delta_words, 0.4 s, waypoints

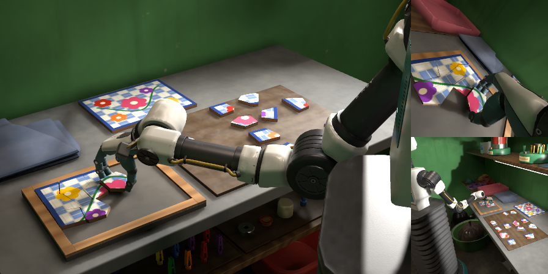R -202 711 1066, -13 99 9, -82 -16 56, 52, tips 15 12 124, 24 80 125, 6 78 125, -10 43 56, -22 42 51. Base. Camera 1599, 0 49 87, 100 1 0

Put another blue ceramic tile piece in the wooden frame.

R left 2 down 2 cw 1 close 14t501509499i499494500m500497499r500499501l501499501 B500500500
